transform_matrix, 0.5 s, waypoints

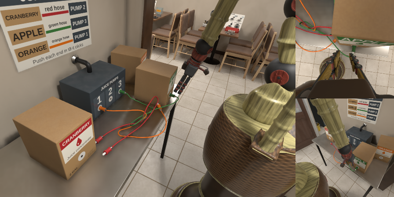R 455 -39 149, 26 8 -96, 46 -89 5, 33. Base. Camera 36 769 686, 51 -64 -58, -74 -67 9
matrix: 0.849 0.461 0.256 0.455 0.456 -0.886 0.083 -0.039 0.266 0.046 -0.963 0.149; gripper: 0.033
base: 0.000 0.000 0.000

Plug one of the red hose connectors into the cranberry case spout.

matrix: 0.674 0.659 0.336 0.424 0.691 -0.722 0.030 0.068 0.262 0.212 -0.942 0.180
